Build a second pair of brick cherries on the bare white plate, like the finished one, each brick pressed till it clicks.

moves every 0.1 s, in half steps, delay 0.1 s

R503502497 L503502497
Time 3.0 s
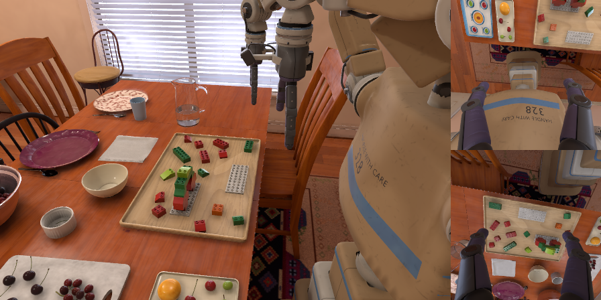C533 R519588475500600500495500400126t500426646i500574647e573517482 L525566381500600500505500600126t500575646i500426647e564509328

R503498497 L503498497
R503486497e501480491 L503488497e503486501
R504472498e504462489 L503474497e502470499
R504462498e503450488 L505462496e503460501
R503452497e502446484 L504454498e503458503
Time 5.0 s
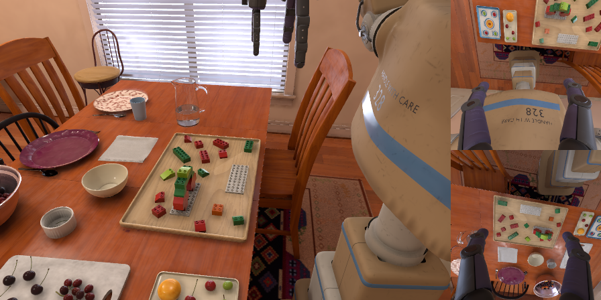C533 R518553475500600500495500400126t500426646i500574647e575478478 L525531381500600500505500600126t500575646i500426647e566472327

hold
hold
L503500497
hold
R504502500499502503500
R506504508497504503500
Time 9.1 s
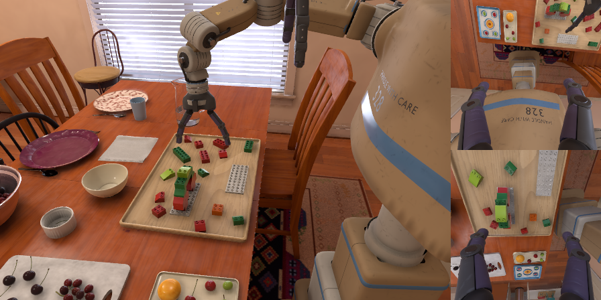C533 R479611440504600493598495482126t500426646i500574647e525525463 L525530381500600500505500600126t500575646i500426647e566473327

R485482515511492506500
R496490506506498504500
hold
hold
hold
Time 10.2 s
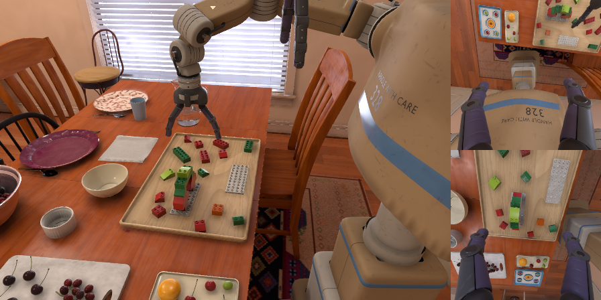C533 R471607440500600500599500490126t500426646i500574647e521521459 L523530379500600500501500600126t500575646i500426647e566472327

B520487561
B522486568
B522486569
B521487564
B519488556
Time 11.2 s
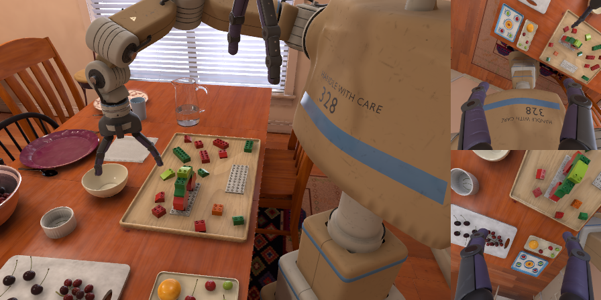C533 R437608402500600500597500524126t500426646i500574647e476521437 L506530363500600500467500594126t500575646i500426647e565472328

hold
hold
hold
hold
hold
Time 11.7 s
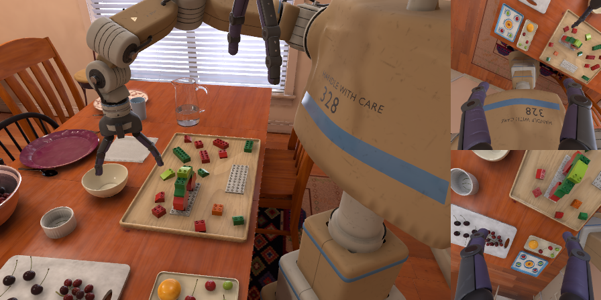C533 R437608403500600500597500524126t500426646i500574647e476521437 L506531364500600500467500594126t500575646i500426647e565472329

R505506502500498500500t500507500i500493500 L516510467
R505516507500494500500t500512500i500488500 L525518437
R509532511500490500500t500511500i500489500 L530522424
R510546518500484500500t500509499i500490499 L531522426
R510562528501478502500t500507500i500489500 L528520429e521488452
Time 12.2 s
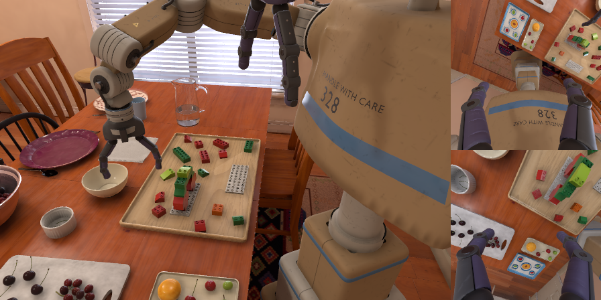C533 R438613405500600500595500530108t500437646i500562647e476523438 L511534351500600500467500594126t500575646i500426647e570469321

R512574534501474502500t500506500i500489500 L528520429e515492448
R514582538500470500500t500506500i500488500e495550528 L528522429e515494448
R514588538500468500500t500506500i500489500 L529520426e515498448
R515590539498468501500t500507500i500489500e498558527 L529520426e514500446
R515588539499470503500t500508500i500488500e501556523 L529520426e514502446
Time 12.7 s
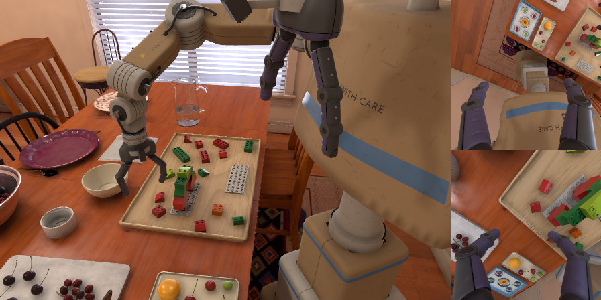C533 R440634414501600500584499554081t500447646i500545647e475534445 L518539332500600501467499594126t500575646i500426647e576466305

R513584536501474502500t500508500i500495500 L530520428e512506447
R512582532501476502500t500508500i500495500 L529522431e510510448
R509568522498480501500t500508500i500497500e506548504 L519514457e503506471
R506554515498486501500t500508500e507542501 L508506483
R505538511t500505500
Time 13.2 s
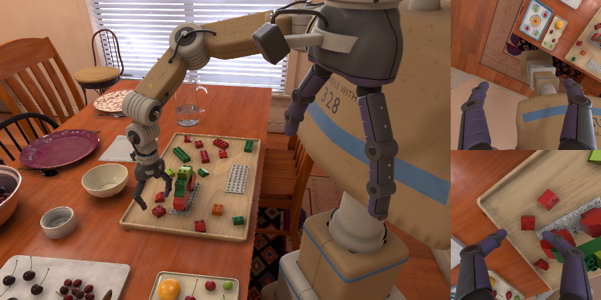C533 R443655423500600500570500571060t500460646i500536647e476549449 L523543316500600501467499594126t500575646i500426647e579468290

R502522504501498502500t500502500i500496500
R503510501t500507499i500488498
Rt500502500i500500499
Ri500503500
hold
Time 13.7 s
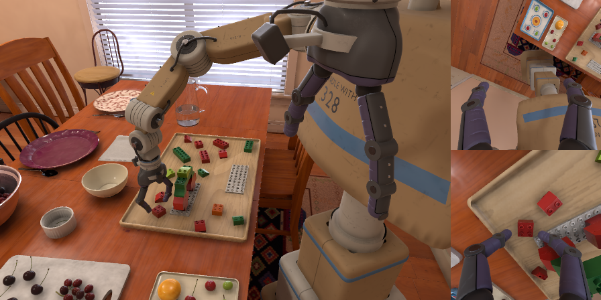C533 R443659424500600500568500573049t500466646i500532646e477553448 L523543316500600500467500594126t500575646i500426647e579468290

hold
Rt500499500
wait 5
R504502498 L506504499
hold
hold
L504502498
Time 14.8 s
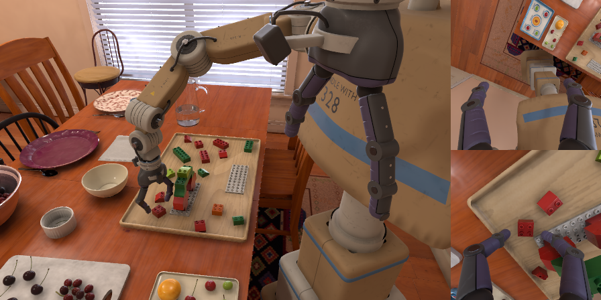C533 R443659423500600500569500573053t500465646i500534647e477553448 L523543316500600500467500594126t500575646i500426647e579468290

hold
R502502499t500505500i500495500
R502514499500498500500
R502526499t500505500i500495500
R502526499t500505500i500495500
R501520497t500505500i500495500
R502512499t500505500i500495500
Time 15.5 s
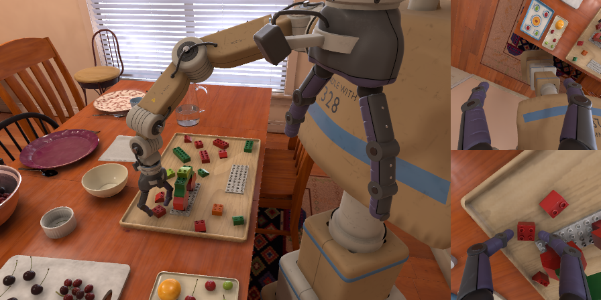C533 R443664423500600500568500573040t500472646i500528647e477556446 L523543316500600500467500594126t500575646i500426647e579468290

Rt500505500i500495500
Rt500505500i500495500
Rt500505500i500495500
Rt500501500i500498500
Rt500510496i500485495
Rt500520491i500470487
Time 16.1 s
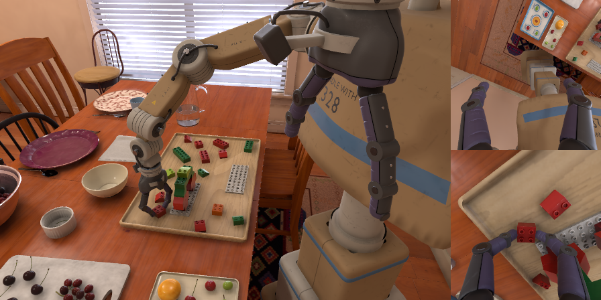C533 R443665423500600500568500573029t500478647i500523647e478557445 L523543316500600500467500594126t500575646i500426647e579468290

Rt500528486i500461478
Rt500526487i500461479
R503494501t500526488
R503484501
R502468499500504500500
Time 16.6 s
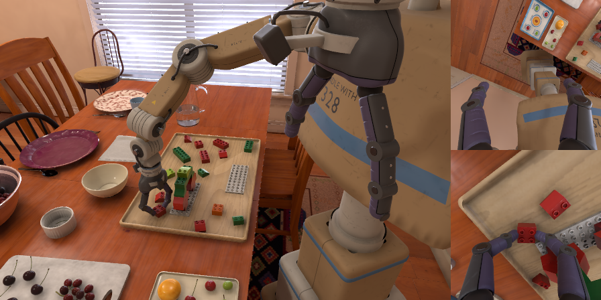C533 R443664423500600500568500573025t500480645i500522646e477557445 L523543316500600500467500594126t500575646i500426647e579468290

R502452499500510500500
R502436499500514500500
R504422500500518500500
R506414499500524500500
R515416500500528500500
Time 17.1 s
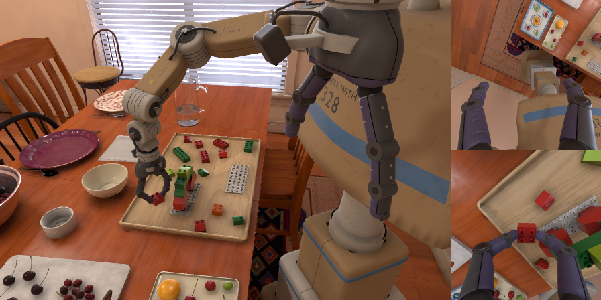C533 R443649423499600500575501566025t500480645i500522646e476547452 L523543316500600500467500594126t500575646i500426647e579468290

R530426504499530498500
R548440505499530498500
R570460507501528497500
R591476509501528497500e513482545
R604494514502530499500
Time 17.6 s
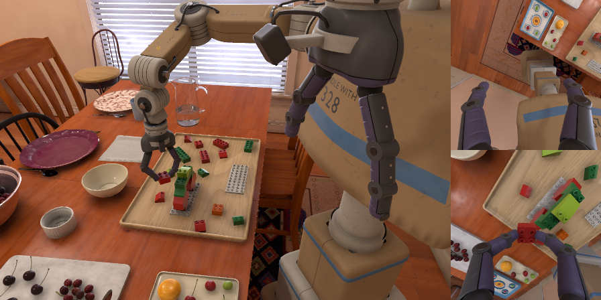C533 R453631424499600500590501544025t500480645i500522646e478536465 L523543316500600500467500594126t500575646i500426647e579468290

R613508521500530500500
R609520529499530498500
R599532538500530496500
R589544549501530497500
R577552556499528498500
